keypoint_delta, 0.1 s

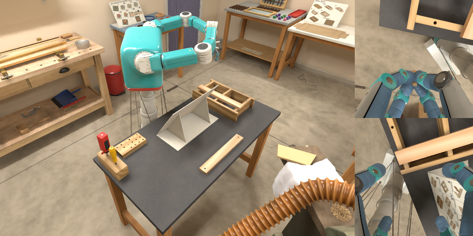R 218 686 1440, -1 100 0, -29 0 -96, 92, tips 0 -53 123, 53 0 123, 0 53 123, -53 0 123. L 246 777 1623, 0 100 0, 21 0 -98, 2, tips 0 8 123, 7 0 123, 0 -7 124, -9 0 123. Base. Camera 1033, 0 65 76, 100 -1 0

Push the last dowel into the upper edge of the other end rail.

R501500497498500495500500504t500500500i500500500m500500500r500500500 L500499496498501505500501496t499486491i483501489m497520488r521501486 B499505457
